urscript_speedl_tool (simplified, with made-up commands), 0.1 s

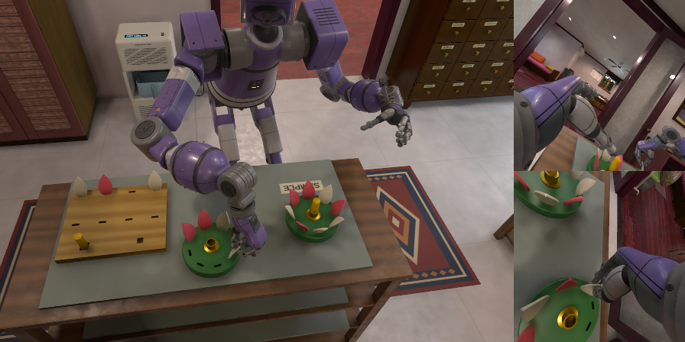R -21 812 471, -45 89 -3, 81 40 -43, 4, tips 13 36 124, 24 55 125, 7 56 125, -10 43 56. L 383 666 772, -74 12 -66, -58 38 72, 96, tips 15 12 123, 21 -106 124, 4 -106 125, -13 -107 122. Base. Camera 1612, 2 74 67, 100 -3 0

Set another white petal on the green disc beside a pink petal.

right: speedl(in_tool([-0.006, -0.031, -0.122, -0.01, -0.15, -0.42]), a=5)
right: rq_move(213)
right: set_thumb([0.012, -0.069, 0.006])
right: set_index([0.001, 0.105, 0.009])
right: set_middle([0.000, 0.071, 0.001])
right: set_ring([0.000, -0.020, 0.041])
left: speedl(in_tool([0.000, 0.000, 0.000, 0.00, 0.00, 0.00]), a=5)
left: rq_move(0)
left: set_thumb([0.000, 0.000, 0.000])
left: set_index([0.000, 0.000, 0.000])
left: set_middle([0.000, 0.000, 0.000])
left: set_ring([0.000, 0.000, 0.000])
set_base([0.000, 0.000, 0.00])
